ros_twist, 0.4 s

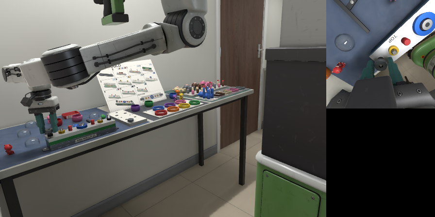R 661 416 880, 0 0 -100, -44 -90 0, 36. Base. Camera -286 469 1171, 82 -50 -27, -53 -85 -7

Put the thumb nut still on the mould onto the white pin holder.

twist: {linear: {x: -0.001, y: 0.001, z: 0.001}, angular: {x: 0.00, y: 0.00, z: -2.25}}
gripper: {position: 0.036}
cmd_vel: {linear: {x: 0.000, y: 0.000}, angular: {z: 0.000}}
